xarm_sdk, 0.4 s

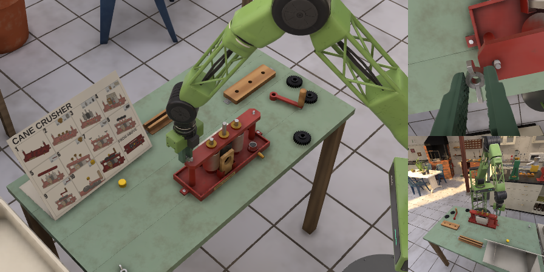R 813 -20 159, 0 1 -100, -57 -82 -1, 19. Base. Camera 585 1069 1499, 10 -66 -74, -99 -16 1
arm.set_servo_cartesian([812.9, -19.6, 158.7, -179.6, 0.1, -35.0])
arm.set_gripper_position(153)
base.move(0.0, 0.0, 0.0)

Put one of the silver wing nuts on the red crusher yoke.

arm.set_servo_cartesian([797.0, -38.5, 153.8, -180.0, 0.2, -35.5])
arm.set_gripper_position(74)
